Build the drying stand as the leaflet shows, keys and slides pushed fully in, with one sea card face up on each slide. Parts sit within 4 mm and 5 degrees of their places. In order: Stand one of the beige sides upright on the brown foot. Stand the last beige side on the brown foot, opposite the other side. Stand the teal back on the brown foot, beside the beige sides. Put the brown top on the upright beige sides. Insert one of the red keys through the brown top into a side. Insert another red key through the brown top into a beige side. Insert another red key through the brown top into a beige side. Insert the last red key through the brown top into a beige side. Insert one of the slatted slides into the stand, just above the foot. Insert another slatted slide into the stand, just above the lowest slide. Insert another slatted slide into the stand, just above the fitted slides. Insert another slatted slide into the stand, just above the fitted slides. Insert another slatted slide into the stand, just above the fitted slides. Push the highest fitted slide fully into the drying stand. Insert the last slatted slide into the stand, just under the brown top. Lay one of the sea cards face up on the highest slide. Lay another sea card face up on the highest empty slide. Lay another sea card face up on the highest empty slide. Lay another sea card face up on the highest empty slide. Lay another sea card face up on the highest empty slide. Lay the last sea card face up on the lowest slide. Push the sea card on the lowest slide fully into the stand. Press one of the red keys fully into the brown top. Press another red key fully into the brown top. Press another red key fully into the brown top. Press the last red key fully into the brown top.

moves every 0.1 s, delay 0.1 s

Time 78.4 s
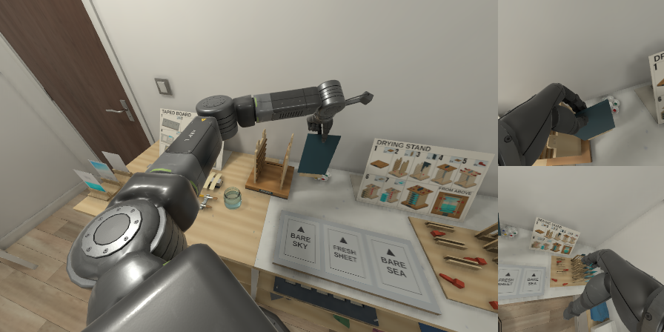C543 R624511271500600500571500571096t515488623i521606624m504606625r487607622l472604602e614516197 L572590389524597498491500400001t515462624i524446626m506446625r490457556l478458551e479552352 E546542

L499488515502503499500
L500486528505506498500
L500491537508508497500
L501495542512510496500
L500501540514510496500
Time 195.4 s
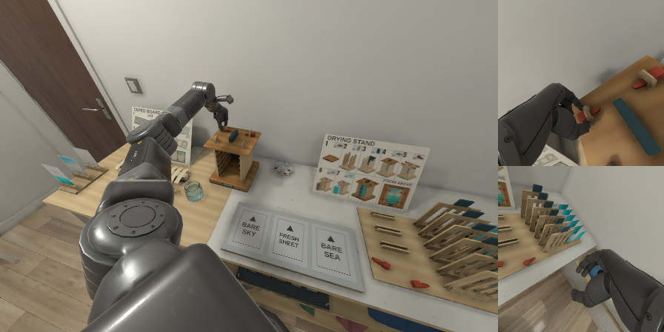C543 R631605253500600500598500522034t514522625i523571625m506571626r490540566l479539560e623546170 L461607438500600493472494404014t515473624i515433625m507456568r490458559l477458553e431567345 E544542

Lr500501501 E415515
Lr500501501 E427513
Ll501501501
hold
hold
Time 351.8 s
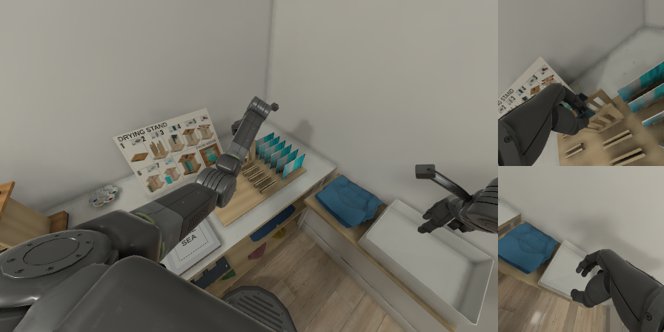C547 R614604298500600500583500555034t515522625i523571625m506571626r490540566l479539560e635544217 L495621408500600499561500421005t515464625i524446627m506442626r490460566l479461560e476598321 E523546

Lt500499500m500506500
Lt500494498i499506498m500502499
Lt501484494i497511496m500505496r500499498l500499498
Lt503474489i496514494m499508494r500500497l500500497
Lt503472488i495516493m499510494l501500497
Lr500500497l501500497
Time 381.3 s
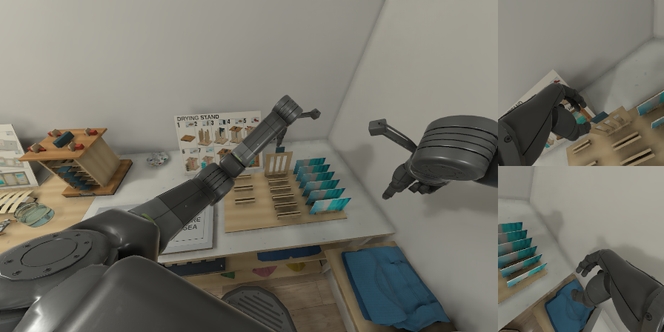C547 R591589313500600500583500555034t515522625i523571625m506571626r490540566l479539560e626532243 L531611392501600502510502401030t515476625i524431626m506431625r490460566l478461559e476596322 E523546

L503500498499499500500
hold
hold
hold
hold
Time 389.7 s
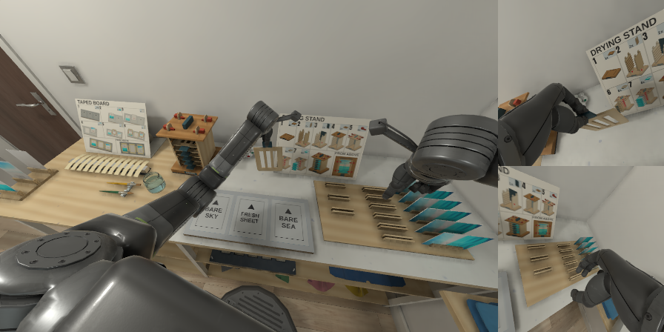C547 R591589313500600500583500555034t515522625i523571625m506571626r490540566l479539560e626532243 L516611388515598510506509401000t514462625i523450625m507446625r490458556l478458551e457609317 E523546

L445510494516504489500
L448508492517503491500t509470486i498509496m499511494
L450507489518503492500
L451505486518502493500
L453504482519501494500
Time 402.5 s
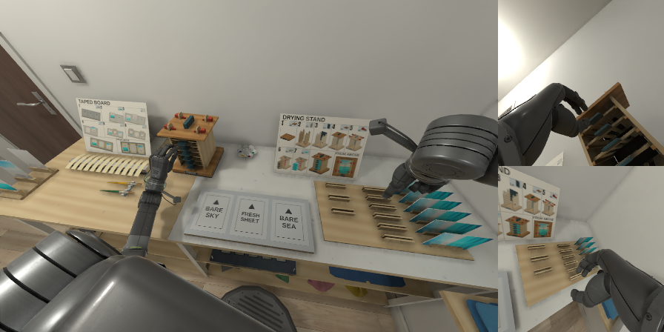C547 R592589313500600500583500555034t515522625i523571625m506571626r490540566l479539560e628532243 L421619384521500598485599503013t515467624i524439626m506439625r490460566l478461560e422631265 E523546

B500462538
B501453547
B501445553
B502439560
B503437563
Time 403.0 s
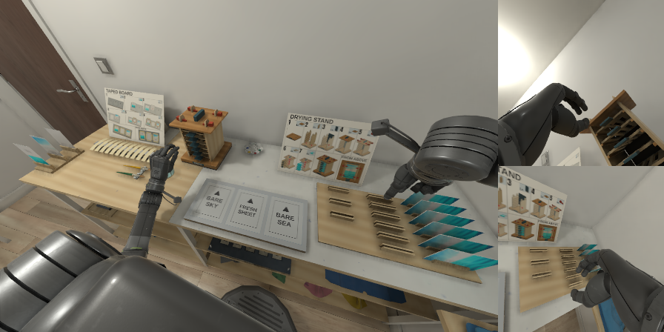C547 R592589313500600500583500555034t515522625i523571625m506571626r490540566l479539560e631532244 L422618384521500598485599503013t515467624i524439626m506439625r490460566l478461560e424632262 E523546

B503435565
B503435565
B502437563
B502442558
B501448551
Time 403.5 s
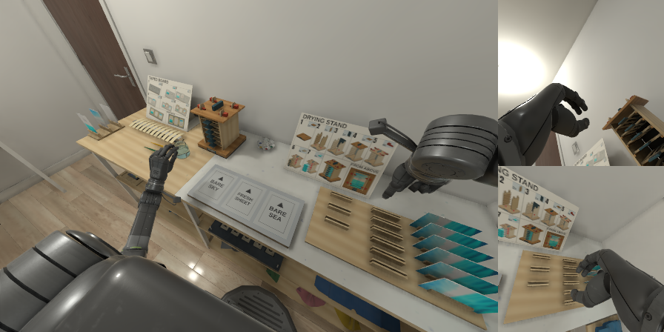C546 R591589313500600500583500555034t515522625i523571625m506571626r490540566l479539560e627532244 L421618384521500598485599503013t515467624i524439626m506439625r490460566l478461560e421631265 E523546

B501457542
B501467533
B500479522
B500490511
hold
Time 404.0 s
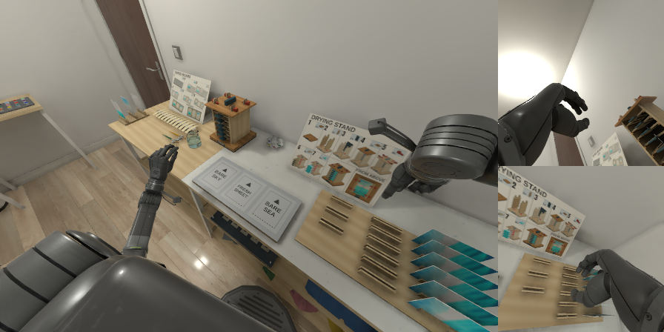C546 R591589313499600500583500555034t515522625i523571625m506571626r490540566l479539560e625532244 L420618384521500598485599503013t515467624i524439626m506439625r490460566l478461560e419631266 E523546

hold
hold
hold
hold
E494500
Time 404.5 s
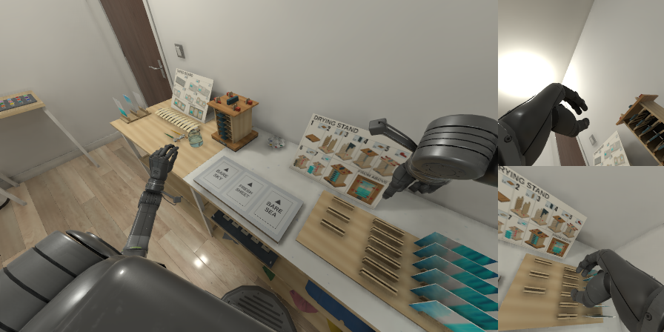C547 R592589313500600500583500555034t515522625i523571625m506571626r490540566l479539560e627532243 L421619384521500598485599503013t515467624i524439626m506439625r490460566l478461560e422631265 E523546

E475498
E444495
E409493
E381491
E365490
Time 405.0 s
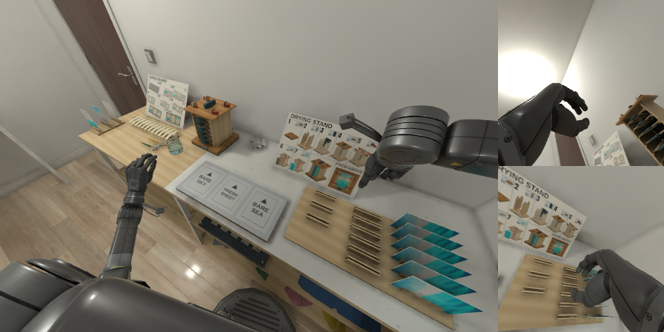C546 R575589328500600500572500569034t515522625i523571625m506571626r490540566l479539560e623532265 L395619367503500600485599501013t515467624i524439626m506439625r490460566l478461560e416632250 E513545

E367490
E383491
E414493
hold
hold
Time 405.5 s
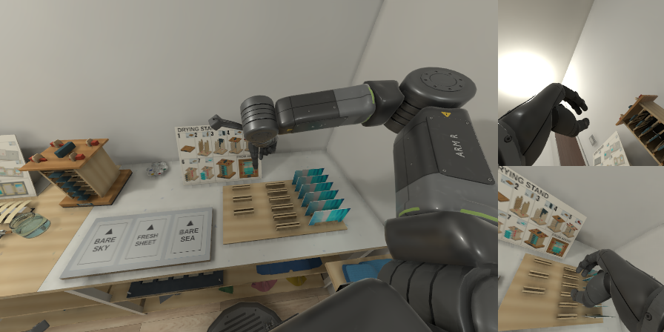C543 R502590352500600500516500599034t515522625i523571625m506571626r490540566l479539560e577533331 L334620276443500582487599491013t515467624i524439626m506439625r490460566l478461560e421633195 E476542

hold
hold
hold
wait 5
R506504506499499500500t501503500i500499500m500498500
R512508513498498500500t501508499i500496500m500496499r500500498l500501498
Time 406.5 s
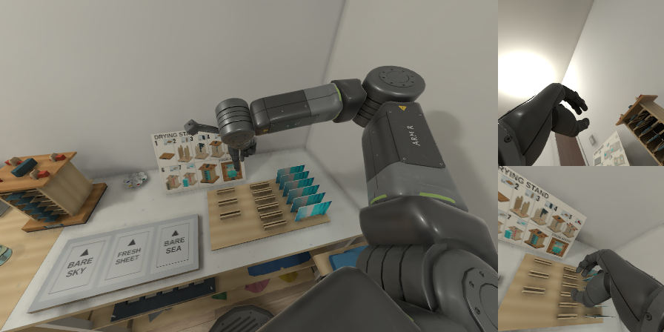C542 R492590352500600500508500600034t515522625i523571625m506571626r490540566l479539560e569534336 L331620262436500577488599490013t515467624i524439626m506439625r490460566l478461560e424633188 E471542

R522514521497497500500t501503500i500499500m500498500r500500501l500500499
R530517527497495500500t500499500i500499500r500500501l500500501
R537520531497494500500m500501500r500500501l500500501
R539520533498494500500
R540521534498494500500
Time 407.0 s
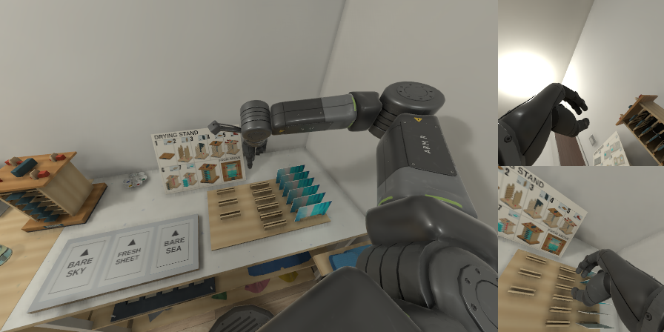C543 R505599364500600495500505600030t515525624i523569625m506569625r490540566l479539560e585543332 L331620262436500577488599490013t515467624i524439626m506439625r490460566l478461560e424633188 E471542

R539522535498495500500
R536523536498496499500e520512489
R534525537498496499500e513508492
R531526537498496499500
R531526537498497500500
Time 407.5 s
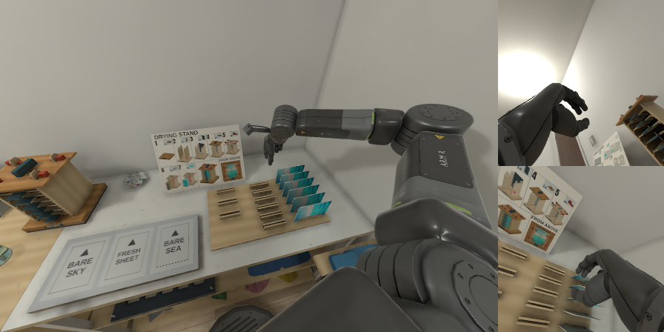C542 R522610381502600491493510599030t515524624i523569625m506569625r490540566l479539560e594548327 L331620262436500577488599490013t515467624i524439626m506439625r490460566l478461560e423633188 E471542

R530527537498498500500
R531528537499498500500
R532528535500497500500
R534527533501497500500
R539524528502496500500
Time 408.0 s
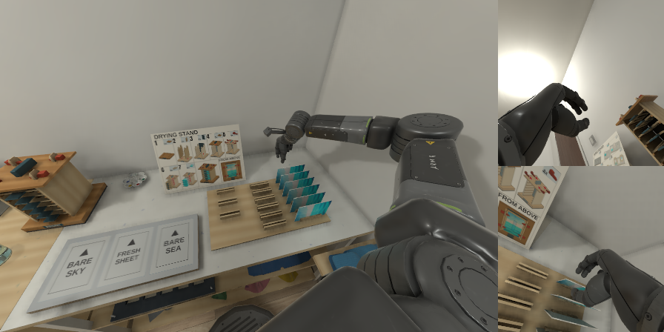C543 R540625401503599487487513598030t515524624i523569625m506569625r490540566l479539560e594554328 L331620262436500577488599490013t515467624i524439626m506439625r490460566l478461560e424633188 E471542

R544521522504495501500
R546514512507495502500
R545507503508495503500
R536501497507495503500
R526499495505496502500
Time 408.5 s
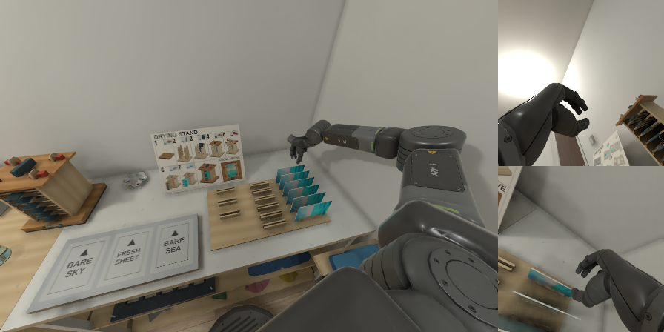C543 R562634410501600496478504597030t515524624i523569625m506569625r490540566l479539560e602559321 L330619262436500577488599490013t515467624i524439626m506439625r490460566l478461560e423633188 E471542

R512499496503498501500
hold
R499499500
R499499500
hold
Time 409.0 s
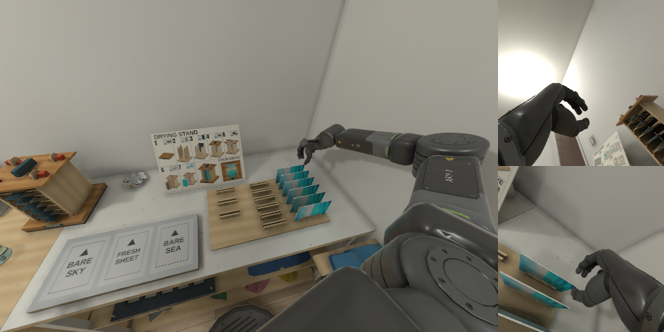C543 R567634409500600500475500597030t515524624i523569625m506569625r490540566l479539560e605559319 L330619262436500577488599490013t515467624i524439626m506439625r490460566l478461560e423633188 E471542

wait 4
R498499499
hold
hold
hold
R499503500t500506500i500495500m500495500
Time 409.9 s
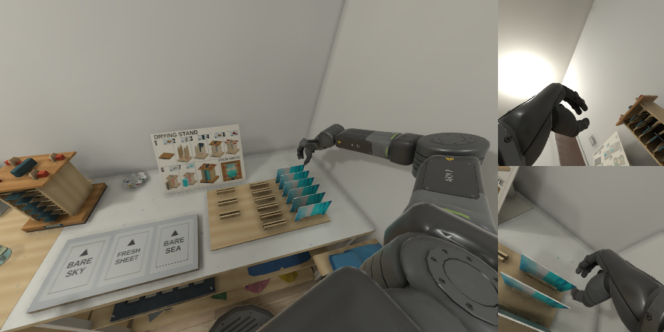C543 R567634409500600500475500597030t515524624i523569625m506569625r490540566l479539560e605559319 L330619262436500577488599490013t515467624i524439626m506439625r490460566l478461560e423633188 E471542

R499509499500500499500e497497504
R500517499i500495500e494500506
R500520500t500505500i500495500m500495500
R500519500t500504500i500495500m500495500
R499512500t500504500i500495500m500495500
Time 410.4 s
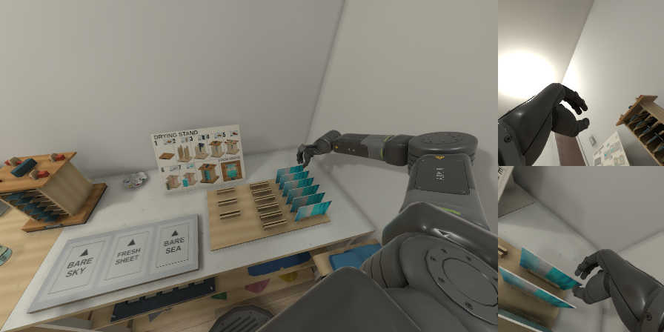C543 R567642408500600500475500597015t515532624i524562626m506562625r490540566l479539560e602560321 L330620262436500577488599490013t515467624i524439626m506439625r490460566l478461560e423633188 E471542

R499505500t500505500i500494500m500495500
R499501499i500494500m500495500
Rt500505500i500494500m500495500
Rt500505500i500494500m500495500
Rt500505500m500495500
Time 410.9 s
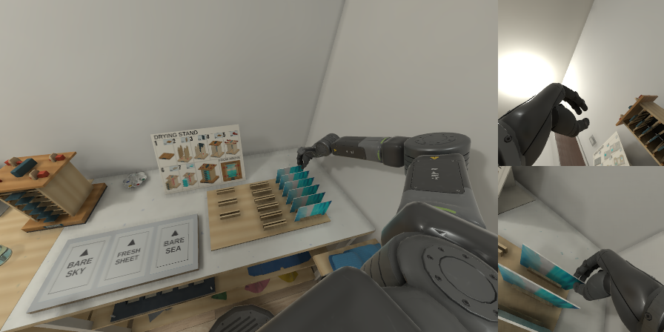C543 R567644408500600500475500597002t515537625i524554626m506555625r490540566l479539560e602560321 L330620262436500577488599490013t515467624i524439626m506439625r490460566l478461560e423633188 E471542

Rt500502500i500498499m500498500
Rt500506498i499496498m500498499r500500499
Rt501512495i498494497m500497497r500500497l500500497
Rt501515494i498492497m500495496l501500497
Rr500500497
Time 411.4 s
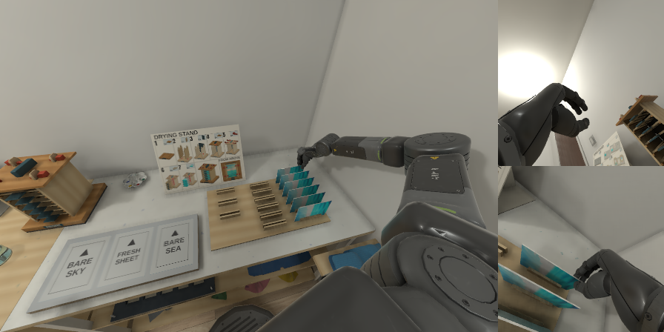C543 R567644408500600500475500597000t515540624i524552626m506553625r490540564l478539558e602560321 L330620262436500577488599490013t515467624i524439626m506439625r490460566l478461560e423633188 E471542

Ri498491497m499494497r500500497l501501498
Rl501501498
R499498500r500500497l500500498
R499490500r500500497l500500498
R499480500
R498470500t502514495m500495498r500501497l500501498
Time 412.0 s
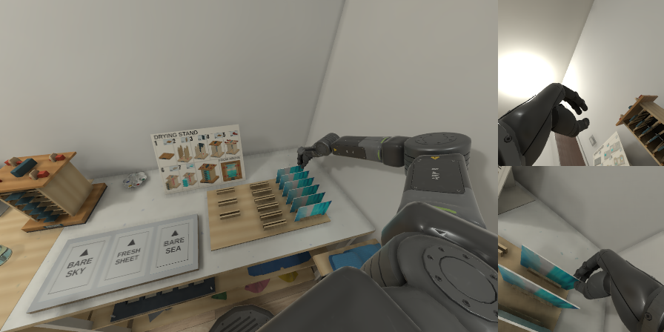C543 R567642408500600500475500597000t515540624i524552626m506552624r490540560l479540554e602560321 L330620262436500577488599490013t515467624i524439626m506439625r490460566l478461560e423633188 E471542

R496467500
R490475500498502501500
R483487500496504502500r500501499l500501498
R471496501493506504500
R460500501491508506500
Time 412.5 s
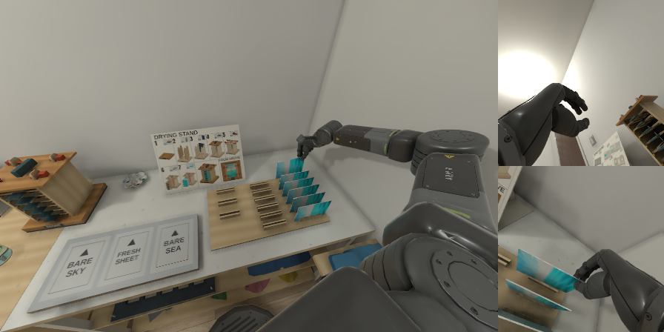C542 R562630409498600496479503598000t515540624i524551626m506553625r490541557l478541552e602557322 L330620262436500577488599490013t515467624i524439626m506439625r490460566l478461560e423633188 E471542

R450501499489511508500m499494497r499501499
R446501495489512509500
R446501490489513510500e477497518
R447501484489513511500e480497513
R450501480490512512500e486498509
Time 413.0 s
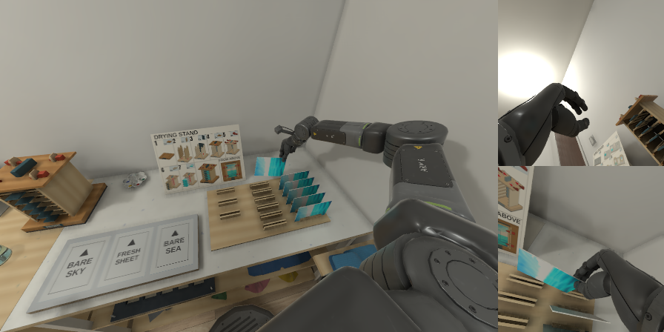C543 R539631406483597481495519598000t515540624i524551626m506553625r490542556l478542551e592557329 L331620262436500577488599490013t515467624i524439626m506439625r490460566l478461560e424633188 E471542

R453502476491512513500
R455503471491512514500
R457505468491511515500
R459508465491511515500
R460511463491511515500
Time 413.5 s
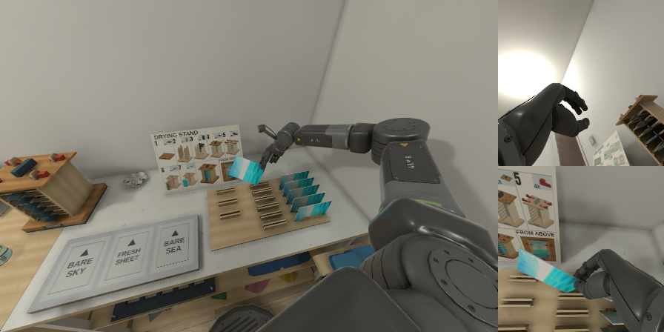C543 R513633393456585472509535593000t515540624i524551626m506553625r490542556l478542551e587558332 L331620262436500577488599490013t515467624i524439626m506439625r490460566l478461560e424633188 E471542

R461512464491510515500
R461514464491510515500e494508503
R462516465490510515500
R461516465489510515500
R460517467488509514500
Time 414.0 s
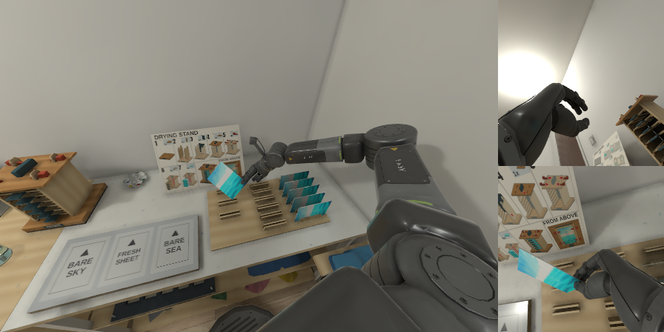C543 R492639374431566470514553583000t515540624i524551626m506553625r490542556l478542551e585563333 L331620262436500577488599490013t515467624i524439626m506439625r490460566l478461560e424633188 E471542

R458515469488509514500
R457514472488510513500
R456512473488511512500
R456508476487511511500e476526503
R455505476486511511500e474527502
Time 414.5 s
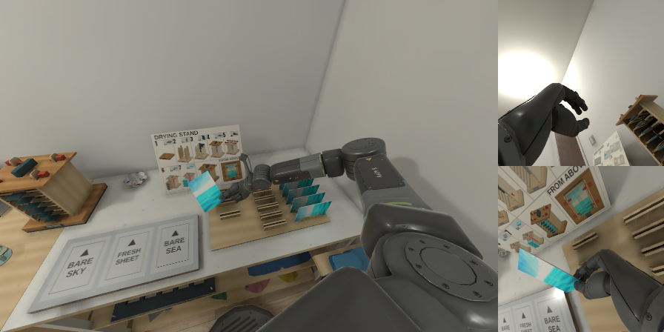C543 R470646359413541472513573567000t515540624i524551626m506553625r490542556l478542551e576574335 L331620262436500577488599490013t515467624i524439626m506439625r490460566l478461560e424633188 E471542

R454500478486511510500
R454497479486511509500
R455492481487512508500
R459491482488511507500
R468490486490509505500
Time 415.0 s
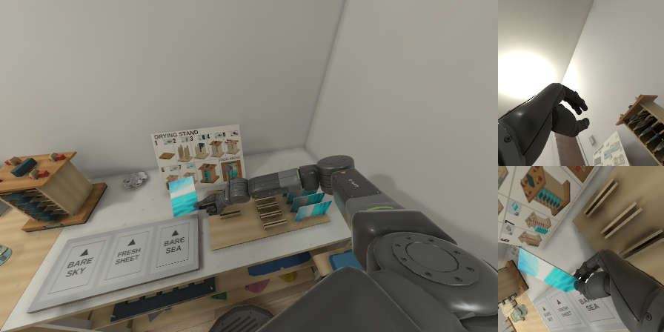C543 R445645348403520483510589545000t515540624i524551626m506553625r490542556l478542551e562588335 L331620262436500577488599490013t515467624i524439626m506439625r490460566l478461560e424633188 E471542

R478491491493506504500
R489494496496503502500
R497498498
hold
hold
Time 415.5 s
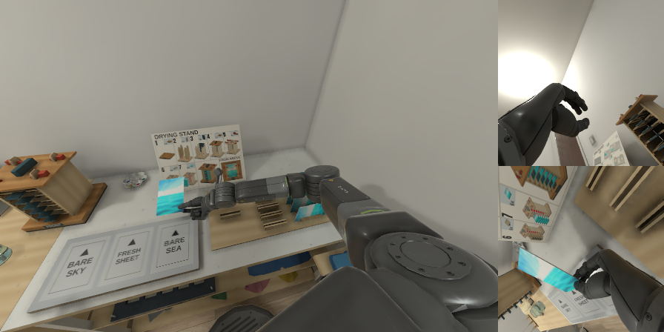C542 R435642344401513490509594534000t515540624i524551626m506553625r490542556l478542551e555594333 L331620262436500577488599490013t515467624i524439626m506439625r490460566l478461560e424633188 E471542

R501499500
hold
R502499501
hold
R502499500
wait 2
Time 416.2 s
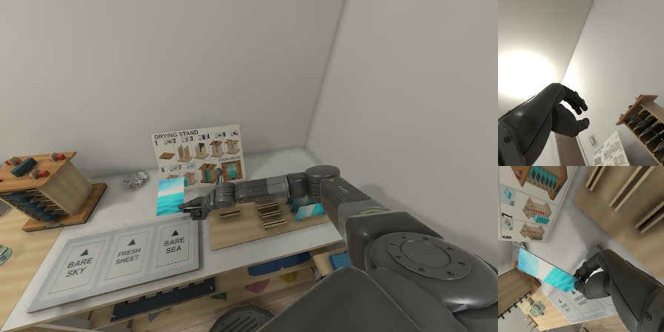C543 R435642344401513490509594534000t515540624i524551626m506553625r490542556l478542551e555594333 L331620262436500577488599490013t515467624i524439626m506439625r490460566l478461560e424633188 E471542

hold
B501503501
B504510505
B509520512
B514531518
Ri497491496m500495498r500501500 B518542523
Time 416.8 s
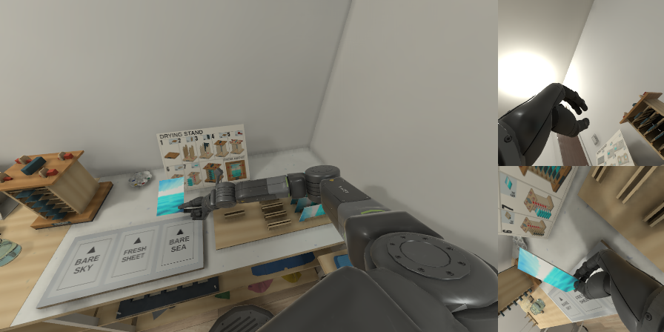C543 R434642344401512490508594534000t515540624i524551626m506553625r490542556l478542551e556594333 L330619262436500577488599490013t515467624i524439626m506439625r490460566l478461560e423633189 E471542

B521551527
B523557531
B524560533
B524561534
B525562534
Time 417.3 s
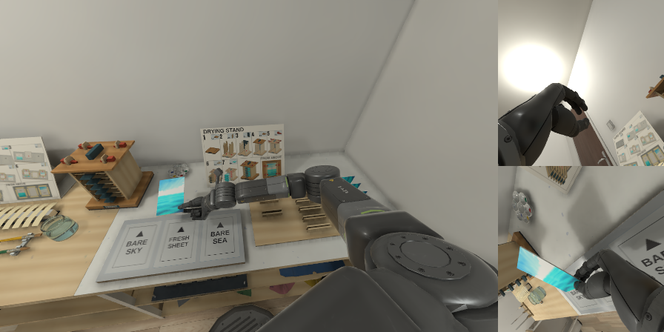C543 R435642343401513490509594534000t515540624i523551625m506553625r490543556l478542551e555594333 L331620262436500577488599490013t515467624i524439626m506439625r490460566l478461560e424633188 E471542

B524559533
B523556531
B520549527
B517541522
B513531517
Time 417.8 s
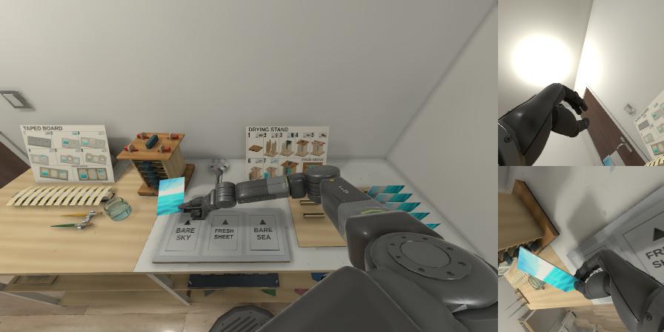C543 R436642344401513490509594534000t515540624i523551625m506553625r490543556l478542551e557594333 L332620262436500577488599490013t515467624i524439626m506439625r490460566l478461560e426633188 E471542

B508520512
B504509506
hold
hold
hold
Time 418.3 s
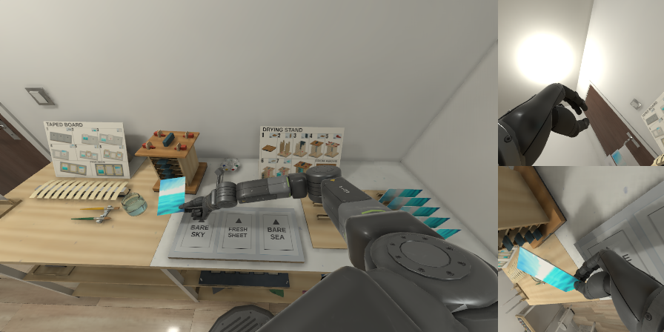C543 R436642344401513490509594534000t515540624i523551625m506553625r490543556l478542551e556594333 L331619262436500577488599490013t515467624i524439626m506439625r490460566l478461560e424633188 E471542

hold
hold
hold
hold
hold
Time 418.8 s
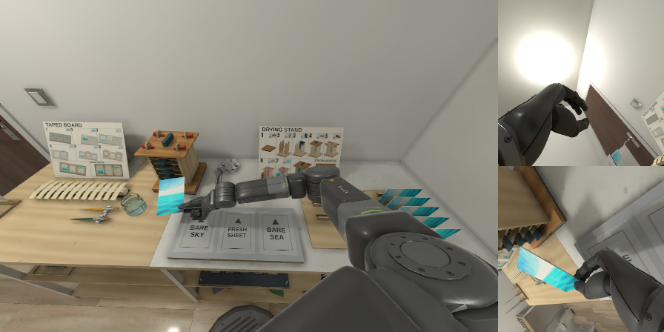C542 R435642344401513490509594534000t515540624i523551625m506553625r490543556l478542551e556594333 L331620262436500577488599490013t515467624i524439626m506439625r490460566l478461560e424633188 E471542

hold
hold
hold
R496495498498502501500
R491490495495504502500
R484482492491507503500
